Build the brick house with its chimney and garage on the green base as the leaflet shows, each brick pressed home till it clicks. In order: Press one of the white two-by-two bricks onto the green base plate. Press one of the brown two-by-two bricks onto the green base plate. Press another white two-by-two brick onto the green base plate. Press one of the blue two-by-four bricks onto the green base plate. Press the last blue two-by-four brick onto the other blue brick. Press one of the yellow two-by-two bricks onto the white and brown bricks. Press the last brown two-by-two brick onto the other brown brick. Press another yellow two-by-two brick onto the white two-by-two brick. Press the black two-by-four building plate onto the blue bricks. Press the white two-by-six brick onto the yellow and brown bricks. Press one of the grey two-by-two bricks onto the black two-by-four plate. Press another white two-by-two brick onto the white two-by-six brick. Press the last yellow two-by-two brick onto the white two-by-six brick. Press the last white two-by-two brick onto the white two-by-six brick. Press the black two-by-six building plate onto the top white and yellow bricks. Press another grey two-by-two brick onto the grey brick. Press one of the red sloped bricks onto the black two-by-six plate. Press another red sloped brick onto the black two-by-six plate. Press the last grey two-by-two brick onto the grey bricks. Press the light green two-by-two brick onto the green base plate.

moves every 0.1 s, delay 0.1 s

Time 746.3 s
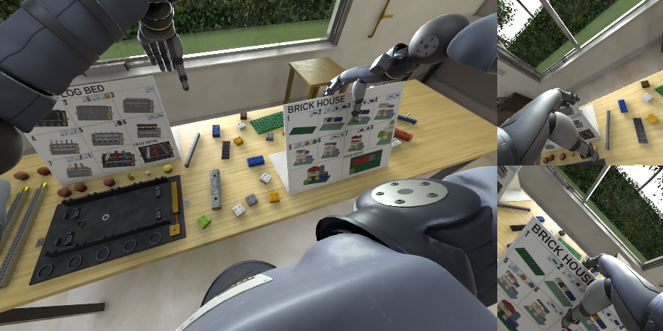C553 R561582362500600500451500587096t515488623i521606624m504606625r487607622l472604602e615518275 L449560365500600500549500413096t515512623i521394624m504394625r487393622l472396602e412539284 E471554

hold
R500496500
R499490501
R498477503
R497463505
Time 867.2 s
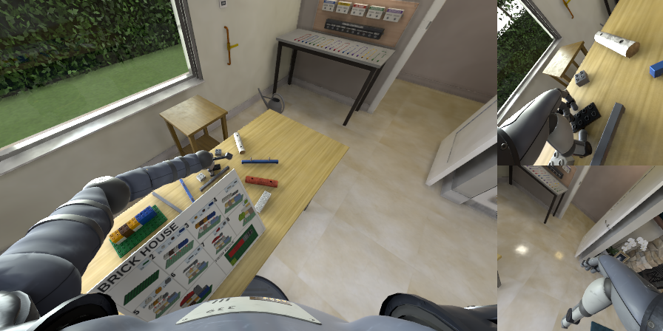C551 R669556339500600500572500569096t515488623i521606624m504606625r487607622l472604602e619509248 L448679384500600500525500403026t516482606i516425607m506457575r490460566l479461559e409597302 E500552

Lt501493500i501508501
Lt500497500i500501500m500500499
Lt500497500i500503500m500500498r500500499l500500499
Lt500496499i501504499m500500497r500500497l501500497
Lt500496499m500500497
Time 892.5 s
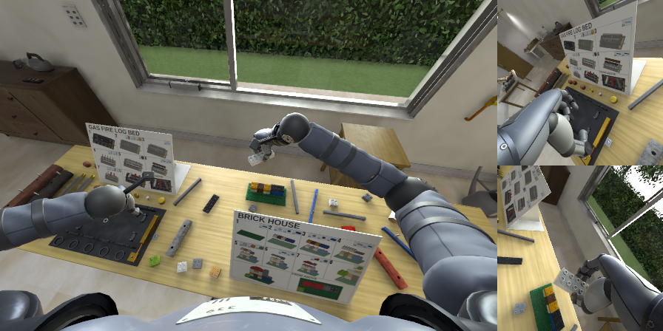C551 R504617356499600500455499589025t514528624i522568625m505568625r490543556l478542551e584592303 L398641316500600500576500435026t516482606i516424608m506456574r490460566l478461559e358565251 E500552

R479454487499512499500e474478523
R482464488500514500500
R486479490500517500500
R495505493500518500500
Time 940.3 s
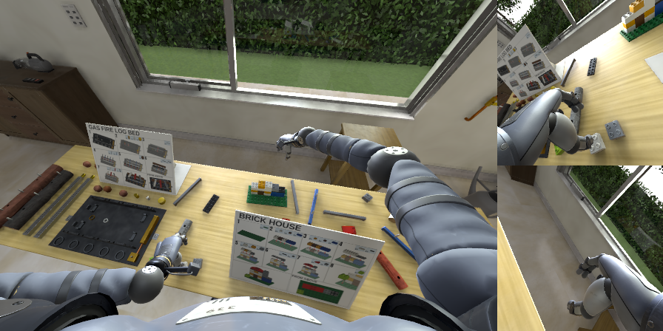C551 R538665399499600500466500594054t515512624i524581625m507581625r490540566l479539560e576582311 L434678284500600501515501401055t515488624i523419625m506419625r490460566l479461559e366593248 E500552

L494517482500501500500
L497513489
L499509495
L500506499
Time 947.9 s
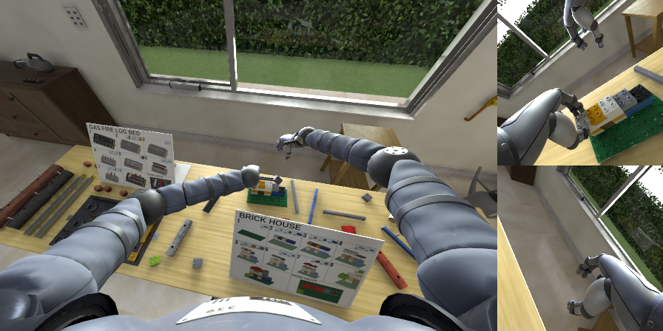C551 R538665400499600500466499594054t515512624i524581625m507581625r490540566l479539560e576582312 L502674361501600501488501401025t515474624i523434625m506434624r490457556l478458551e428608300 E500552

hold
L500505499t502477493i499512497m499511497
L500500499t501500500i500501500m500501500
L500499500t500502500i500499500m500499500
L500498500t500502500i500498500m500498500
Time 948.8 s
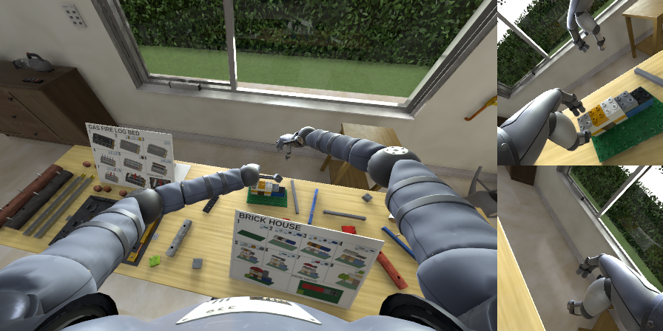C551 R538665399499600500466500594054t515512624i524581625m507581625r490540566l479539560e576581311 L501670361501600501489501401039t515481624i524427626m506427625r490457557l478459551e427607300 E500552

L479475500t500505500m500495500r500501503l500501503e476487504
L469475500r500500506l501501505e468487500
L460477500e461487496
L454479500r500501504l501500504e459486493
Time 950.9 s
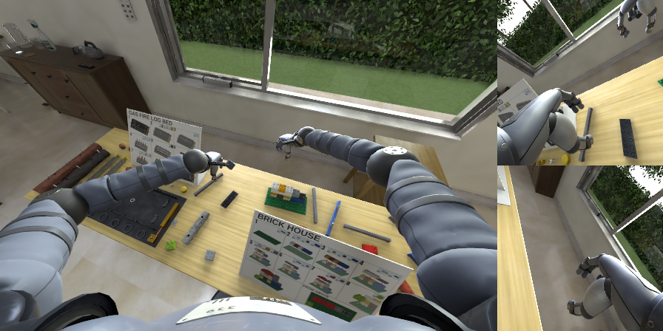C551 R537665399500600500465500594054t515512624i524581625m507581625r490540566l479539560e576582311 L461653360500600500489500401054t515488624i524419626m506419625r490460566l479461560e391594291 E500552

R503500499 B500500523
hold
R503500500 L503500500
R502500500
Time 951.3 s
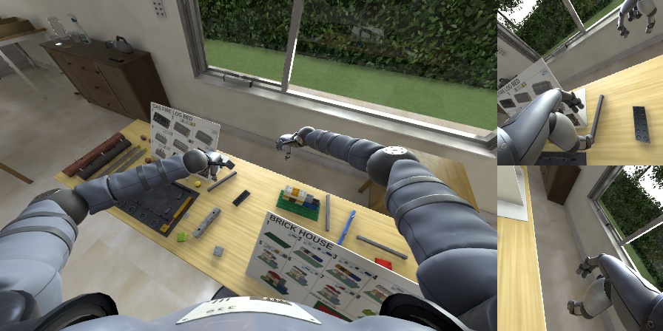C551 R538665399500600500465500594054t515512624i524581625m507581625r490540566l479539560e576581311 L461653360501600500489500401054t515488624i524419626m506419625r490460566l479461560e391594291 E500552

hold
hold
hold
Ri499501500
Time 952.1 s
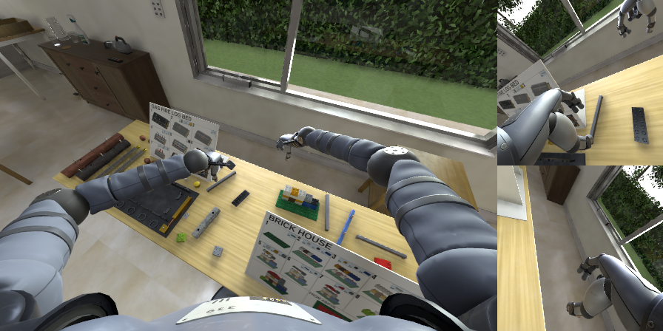C551 R538665399500600500465500594057t515507625i522589626m505569619r490540566l479539560e575581311 L462653360500600500489500401054t515488624i524419626m506419625r490460566l479461560e391594292 E500552

Rm501488472
hold
Rm501498493
Rm500500495
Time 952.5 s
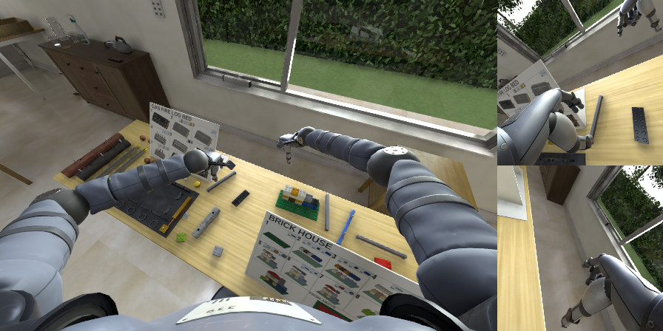C551 R538665399500600500465500594071t515488623i516606624m506544579r490540566l479539560e575581311 L462653360500600500489500401054t515488624i524419626m506419625r490460566l479461560e391594292 E500552

Rm500500496
hold
Rt499502501i499494502
R497500497500499500500t499511501i499483500
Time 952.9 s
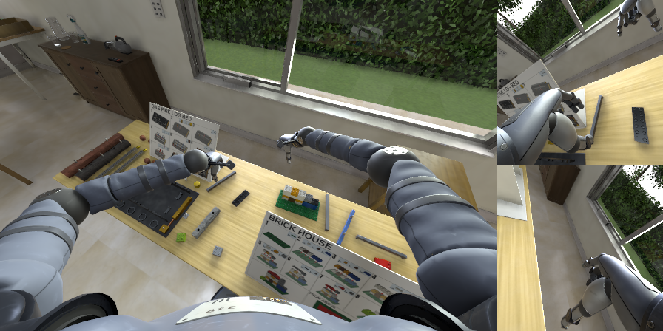C551 R538665399500600500465500594072t516488623i516606624m506543574r490540566l479539560e575581311 L462653360500600500489500401054t515488624i524419626m506419625r490460566l479461560e391594292 E500552

R493501493500498500500t500512501i500483498
R487502488500497500500t500513501i500488495
R480503483500495500500i501489484
R473504476500493500500i501489485
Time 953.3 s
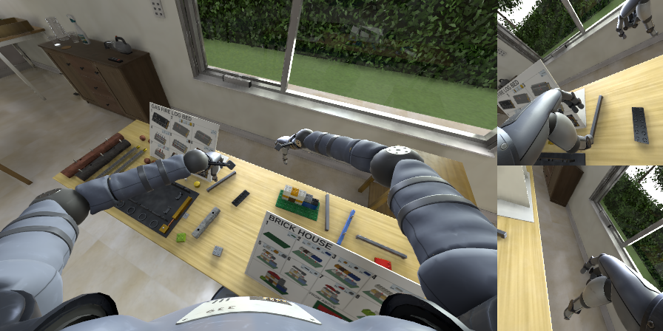C551 R533666395500600500462500593048t515502627i515586621m506543574r490540566l479539560e577581311 L462653360500600500489500401054t515488624i524419626m506419625r490460566l479461560e391594292 E500552

R468504471500491500500t500501497i501492489
R464506467500490500500t500505493
R461508465500490500500t501510486e499503499
R460511464500490500500t501511484e495505500
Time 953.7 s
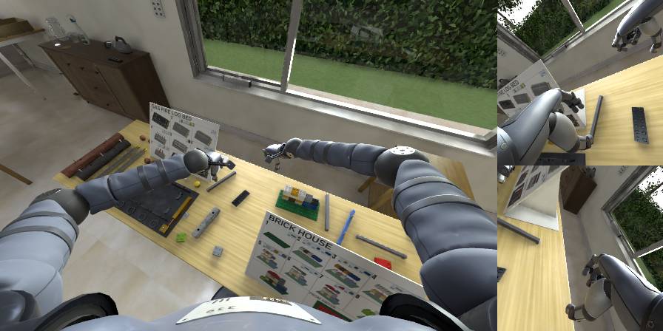C551 R517669380500600501448500585035t516510619i516576608m506543574r490540566l479539560e579581310 L462653360500600500489500401054t515488624i524419626m506419625r490460566l479461560e391594292 E500552

R460513464499489500500t500509491i500498500
R461516464499489500500t499507503i501491498m500500498r500500499l500500498
R461518465500490501500t500499500i499500500m500501500r500500501l500499500
R464520467500491501500t500499496i499502500m500500501r500500501
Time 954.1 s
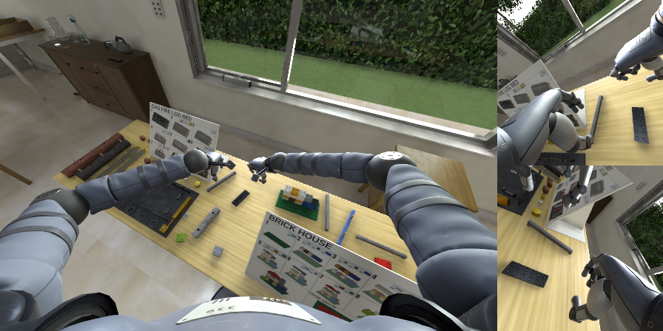C551 R502674367500600500436500577023t516519612i517571607m506543573r490540565l479539559e576584310 L462653360500600500489500401054t515488624i524419626m506419625r490460566l479461560e391594292 E500552

R467521470500491500500i499505501r500500501l500500501
R472520475500492500500t500500496
R477519480500494500500t500503500i501495499m500500499r500500499l500501499
R486518488500496500500t500501500i500501500m501500500r500500499l501500500
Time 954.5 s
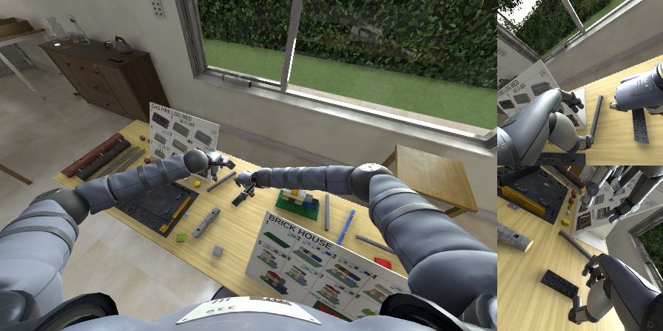C551 R488683354500600500427500569027t516517606i516575608m506543575r490540566l479539560e569593308 L462653360500600500489500401054t515488624i524419626m506419625r490460566l479461560e391594292 E500552

R494516494i500501500r499500500l501500500
R499512498r500500501e493504499
R500508500
R500504500m499500500
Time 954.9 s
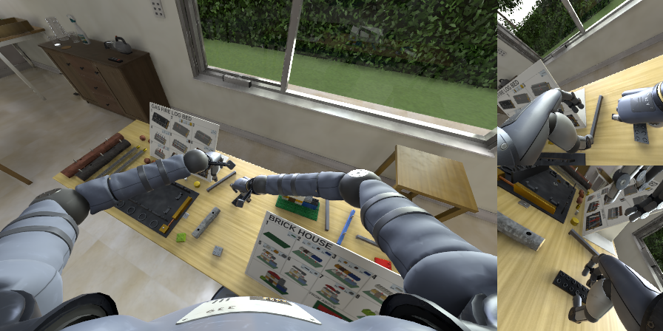C551 R485690352500600500426500567026t516518607i516575607m507543574r490540566l479539560e563597307 L462653360500600500489500401054t515488624i524419626m506419625r490460566l479461560e391594292 E500552

R500503500
hold
hold
hold
R501502499
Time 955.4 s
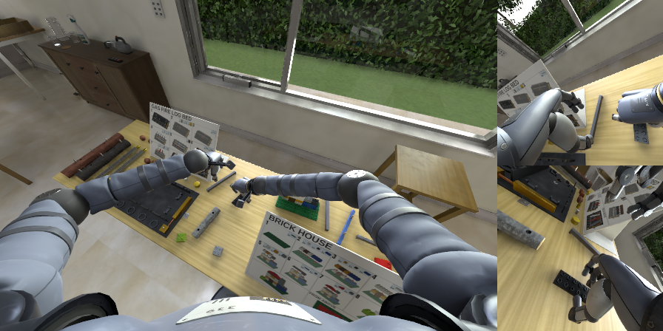C551 R485691352500600500426500567026t516518607i516575607m506543574r490540567l479539560e563597307 L462653360500600500489500401054t515488624i524419626m506419625r490460566l479461560e391594292 E500552

R501505500
R501508500500501500500
R500509500
R500509500
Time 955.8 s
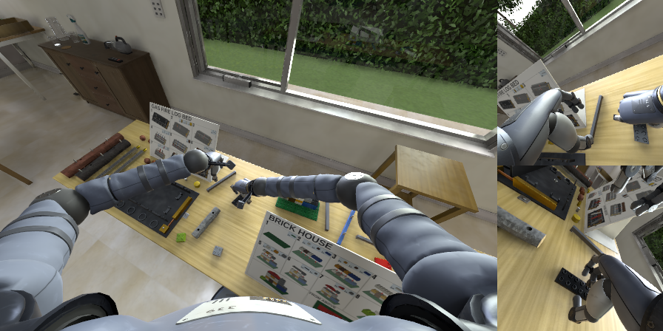C551 R486693352500600500426500568026t516518607i516575607m506543574r490540567l479539560e562599306 L462653360500600500489500401054t515488624i524419626m506419625r490460566l479461560e391594292 E500552

R500508500
R500506500
R500504500
hold
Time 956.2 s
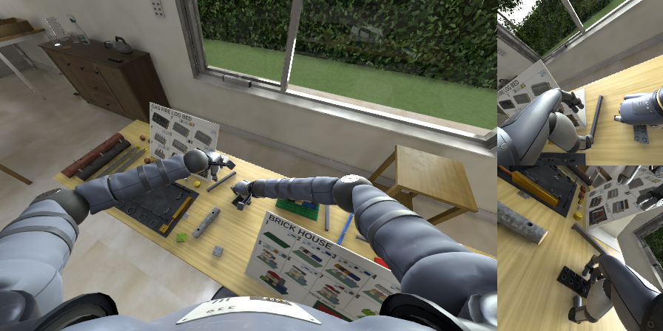C551 R485696352500600500426500567026t516518606i516575607m506543574r490540567l479539560e560601305 L462653360500600500489500401054t515488624i524419626m506419625r490460566l479461560e391594292 E500552

hold
Rt501504500i500497501
Rt501505500i500496501
hold
Ri500496501
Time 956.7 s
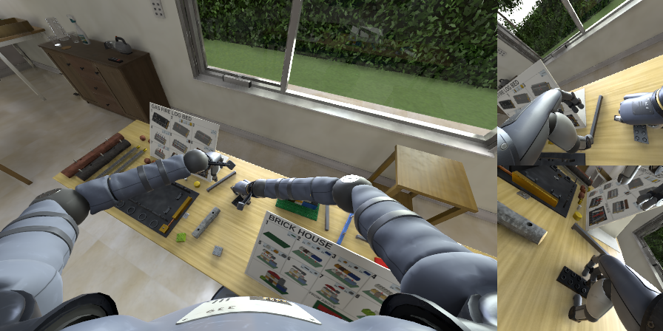C551 R485696353500600500426499567022t516521606i517573607m506543574r490540567l479539560e560600305 L462653360500600500489500401054t515488624i524419626m506419625r490460566l479461560e391594292 E500552

Ri500496500
Ri500496500
Rt501503500i501496500
Ri500497501
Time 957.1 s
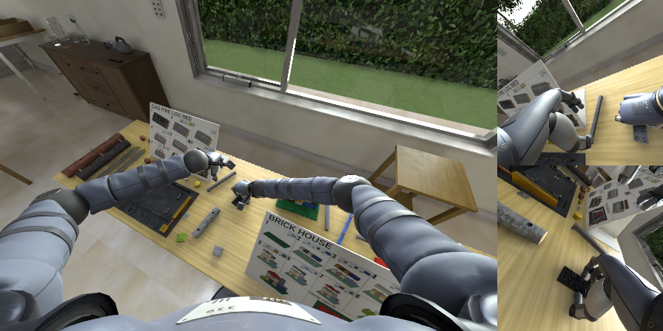C551 R485696353500600501426499567018t517523606i517569607m506543574r490540567l479539560e560601305 L462653360500600500489500401054t515488624i524419626m506419625r490460566l479461560e391594292 E500552

Rt500501501i500501501
Rt500501500i500499500m500500499r500500499l500500499
Rt500503499i500497499m500500497r500500497l500500498
Rt501505499i501495499l500500497
Ri501495499m500500497r500500497
Rt501505499i501493499m500500497r500500497l501500497
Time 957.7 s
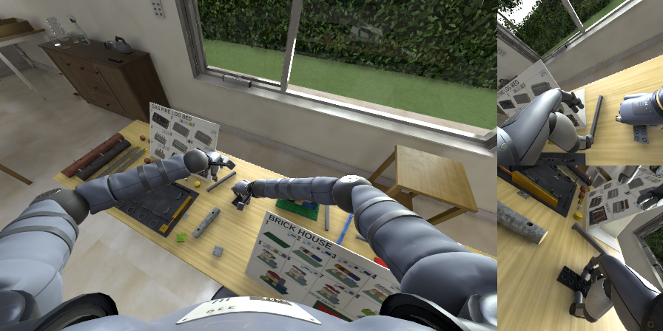C551 R485696352500600500426500567016t517525606i517568607m506543572r490540564l479539558e560601305 L462653360500600500489500401054t515488624i524419626m506419625r490460566l479461560e391594292 E500552

Rm501500497r500500497
hold
Rm500500497r500500497l500500498
hold
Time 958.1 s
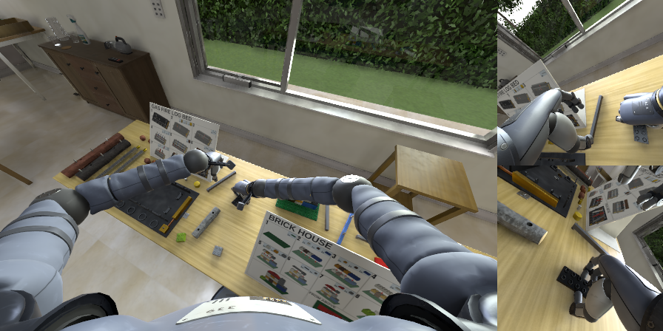C551 R485696352500600500426499567015t517525606i517568607m507543568r490540561l479539555e560600305 L462653360500600500489500401054t515488624i524419626m506419625r490460566l479461560e391594292 E500552

Rt500506498m500500497r500501497l500500498
hold
Rm500500497l500501499
Rm500501498r499501498l500501499
hold
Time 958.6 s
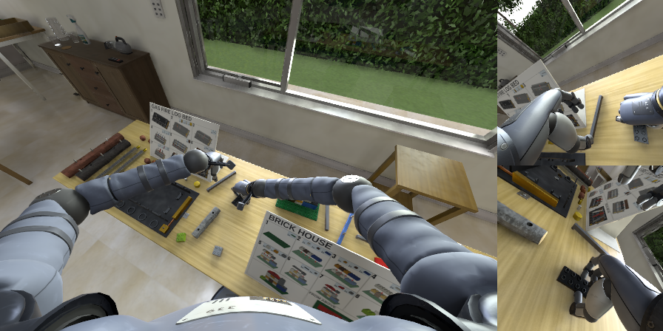C551 R485696352500600500426499567015t517525606i517568607m506543564r491541558l479540552e560601305 L462653360500600500489500401054t515488624i524419626m506419625r490460566l479461560e391594292 E500552

hold
R501496499m500501499r500502499l500501499
R501488499
R500478501
R501472500500501500500
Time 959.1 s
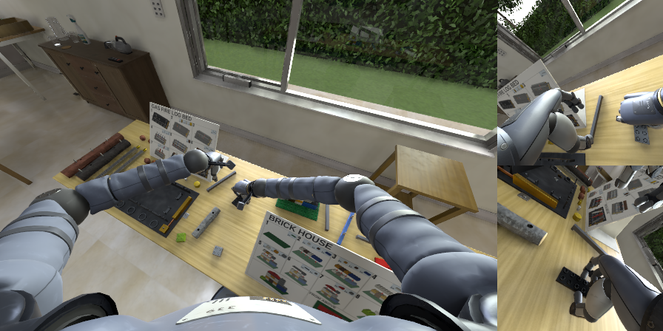C551 R486694352500600500426500568016t517525606i517568608m506545563r490543556l478541551e562599305 L462653360500600500489500401054t515488624i524419626m506419625r490460566l479461560e391594291 E500552

R511468499500506500500
R520467499500511500500e531489498
R527472499500515500500
R531479500500518500500
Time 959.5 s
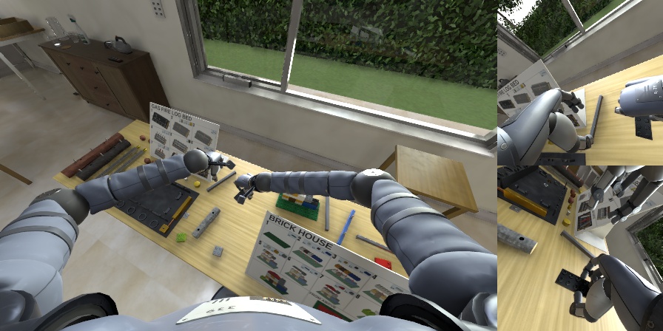C551 R490680352500600501432500574016t517525607i517567608m506545562r490543556l478541551e573595306 L462653360500600500489500401054t515488624i524419626m506419625r490460566l479461560e391594292 E500552

R533484499499519500500
R533486499499519500500
R532488499500518500500e522499489
R532490498500518500500e520498490
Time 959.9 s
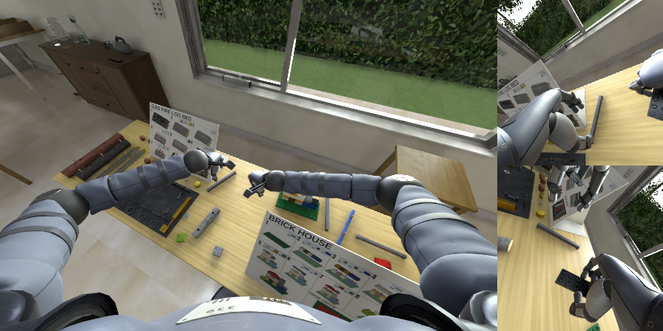C551 R504672352500600500456500590016t517525607i517567608m506545562r490543556l478541551e585595301 L462653360500600500489500401054t515488624i524419626m506419625r490460566l479461560e391594292 E500552

R532492498500519499500e518499489
R533494499500519499500e516500489
R532495499500519500500e516499489
R532496499499519500500
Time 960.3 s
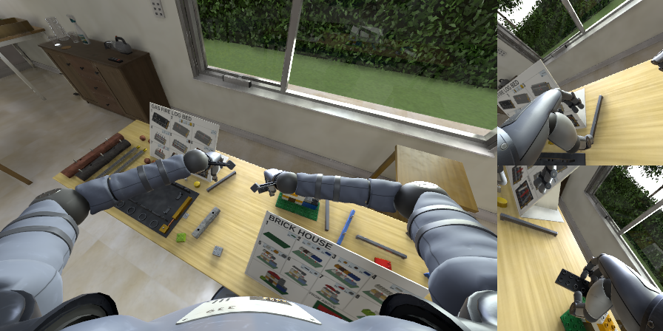C551 R518668351500600501483499599016t517525607i517567608m506545562r490543556l478541551e593594296 L462653360500600500489500401054t515488624i524419626m506419625r490460566l479461560e391594292 E500552

R532497499499518500500
R532497499500518500500
R531498499500518499500
R529498499500517499500
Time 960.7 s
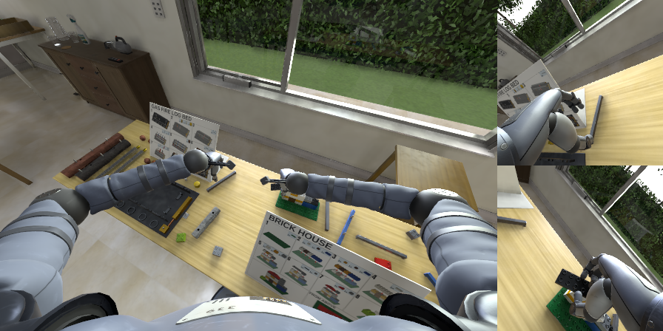C551 R533667351499600500511500599016t517525607i517567608m506545562r490543556l478541551e600594291 L462653360500600500489500401054t515488624i524419626m506419625r490460566l479461560e391594292 E500552

R525499499500514500500
R520500499500511500500e506497496
R515501499500509500500
R511502500500507499500
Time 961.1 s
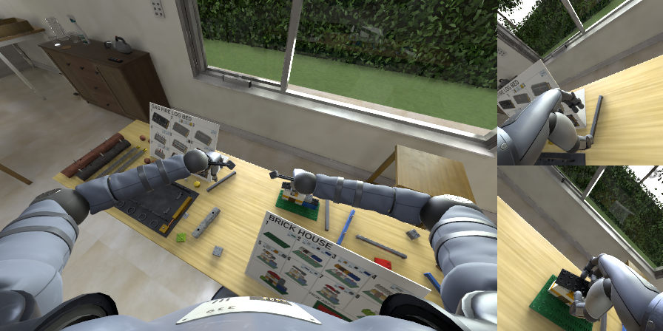C551 R544666350500600500533500594016t517525607i517567608m506545562r490543556l478541551e603594288 L462653360500600500489500401054t515488624i524419626m506419625r490460566l479461560e391594292 E500552

R506504500
R501505500
R500504500
R499502500
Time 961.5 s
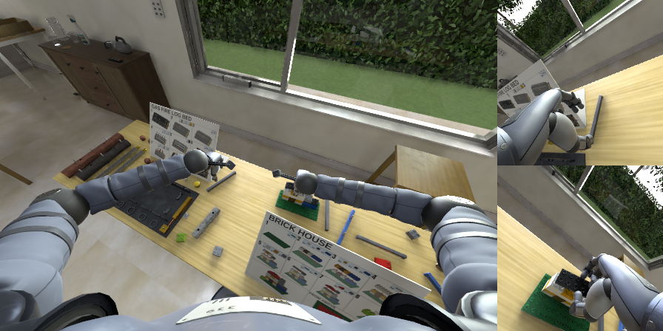C551 R547668350500600500539500592016t517525607i517567608m506545562r490543556l478541551e603594287 L462653360500600500489500401054t515488624i524419626m506419625r490460566l479461560e391594292 E500552

R500501499
R500501499
hold
hold
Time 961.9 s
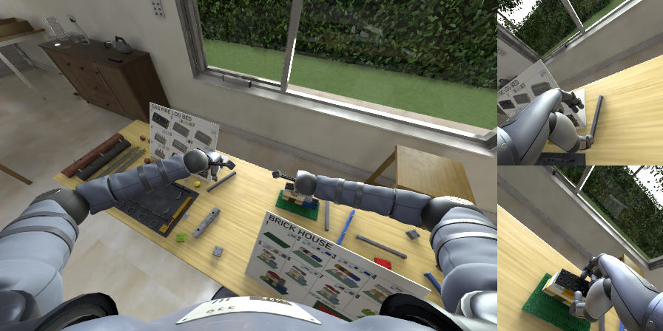C551 R547668350501600500539500592016t517525607i517567608m506545562r490543556l478541551e603595287 L462653360500600500489500401054t515488624i524419626m506419625r490460566l479461560e391594292 E500552

R500502499502500507500
R501504498505500514500
R502505498506500516500
R502504498506500515500
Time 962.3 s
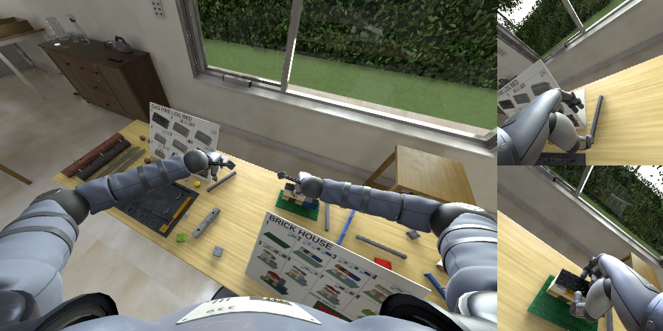C551 R547670350487599505539501592016t517525607i517567608m506545562r490543556l478541551e606595283 L462653360500600500489500401054t515488624i524419626m506419625r490460566l479461560e391594291 E500552

R501504498506499508500
R500504498507499501500
R498505498508500498500t500505498i501493496l500501500
R499506499507501497500e497507498
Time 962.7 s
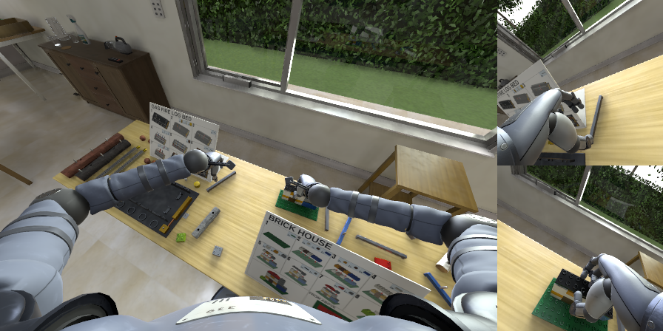C551 R546672349478597514538495592016t517525607i517567608m506545562r490543556l478541551e610596277 L462653360500600500489500401054t515488624i524419626m506419625r490460566l479461560e391594292 E500552

R499504499505500498500
R500503500
R501502501
R502501503498500500500
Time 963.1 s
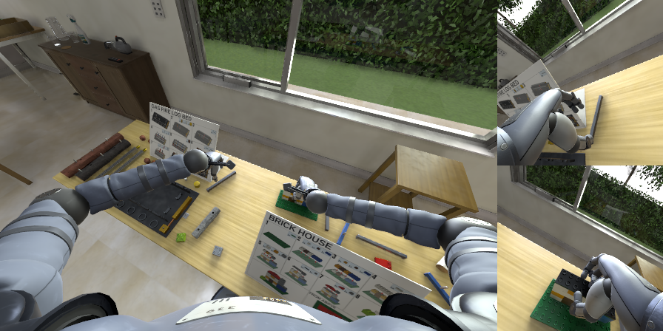C551 R546673350480596520538489592016t517525607i517567607m506545562r490543556l478542551e609598276 L462653360500600500489500401054t515488624i524419626m506419625r490460566l479461560e391594292 E500552

R502502503492500503500
R501503503487500505500
R501504502491500504500
R500505501
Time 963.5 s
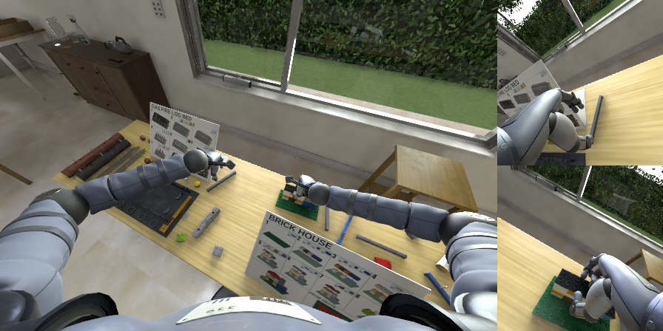C551 R547674351476597508538502593016t517525607i517567607m506545562r490543556l478542551e609596279 L462652360500600500489500401054t515488624i524419626m506419625r490460566l479461560e391594292 E500552

R500505500499500500500
hold
hold
R500502500t499504499i501495499
R500500500t500501500i500498500
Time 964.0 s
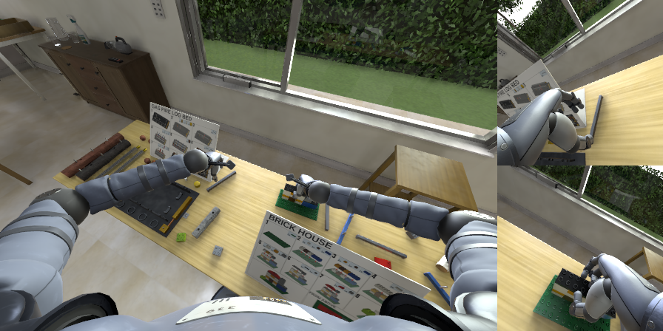C551 R547674351475597507538503593016t517525606i517568606m506545562r490543556l478542551e609596280 L462652360500600500489501401054t515488624i524419626m506419625r490460566l479461560e391594292 E500552

R500499500t500499500i500501500
R500498500t500497500i500502500
R500497500t500496500i500504500
R499496499500500499500t499494500i499506500m500499502r500499502l500499501
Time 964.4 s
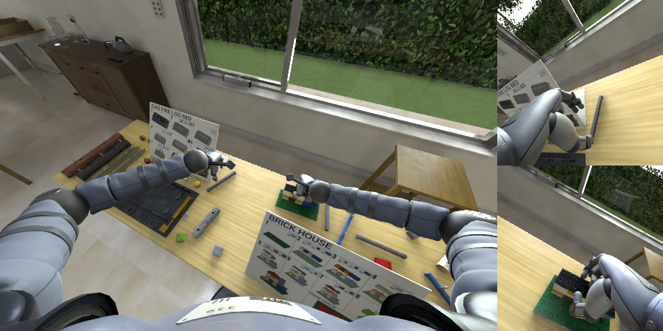C551 R547673350475597506538503592018t517524606i517568607m506545562r490543556l478542551e609595279 L462653360500600500489500401054t515488624i524419626m506419625r490460566l479461560e391594292 E500552

R497495497498500493500m500499507r500498504l501498503
R495495495496500487500i499504500m500499508r500497505l501498506
R494495494496500484500m500499507r500499506l501499504e485500518
R494496492496500485500i500501501m500500505
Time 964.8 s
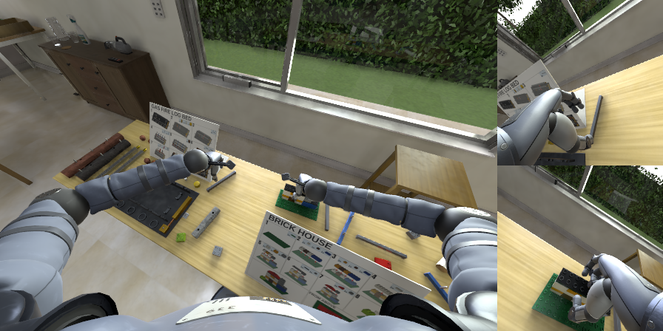C551 R546671349488599503538502592026t516518606i516575607m506544570r490541560l478540555e605595284 L462652360500600500489500401054t515488624i524419626m506419625r490460566l479461560e391594292 E500552

R495498490497501491500r500501503l500500502
R496502487m500500502r500500502
R497505491500500499500r500500502
R499507496l500500502
